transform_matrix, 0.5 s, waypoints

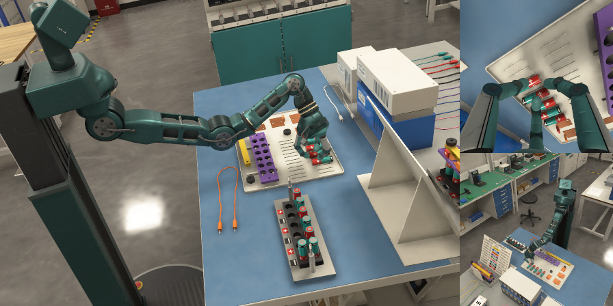R 660 -105 53, 2 9 -100, -31 95 8, 31, tips 0 -24 153, 20 12 152, -21 12 152. Base. Camera 202 -1139 880, 15 81 -57, 94 -29 -18
matrix: -0.950 -0.311 0.024 0.660 -0.308 0.947 0.089 -0.105 -0.051 0.077 -0.996 0.053; gripper: 0.031; thumb: 0.000 -0.024 0.153; index: 0.020 0.012 0.152; middle: -0.021 0.012 0.152
base: 0.000 0.000 0.000

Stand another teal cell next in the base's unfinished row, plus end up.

matrix: -0.950 -0.311 0.024 0.661 -0.307 0.947 0.090 -0.105 -0.051 0.078 -0.996 0.018; index: 0.021 0.012 0.152
